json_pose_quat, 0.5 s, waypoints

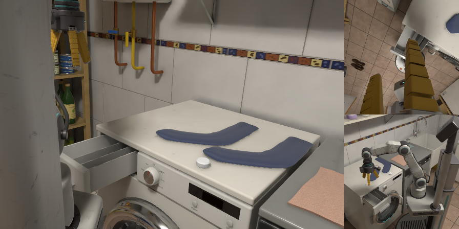R 471 41 1075, 0 0 -100, -2 -100 0, 94. Camera -334 -189 1206, 95 -8 -31, -6 -100 6
{"arm": {"position": [0.471, 0.041, 1.075], "rotation": [0.001, 1.000, -0.010, 0.000], "gripper": 0.094}}

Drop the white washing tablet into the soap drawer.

{"arm": {"position": [0.404, -0.121, 1.031], "rotation": [0.001, 0.981, -0.192, 0.001], "gripper": 0.066}}
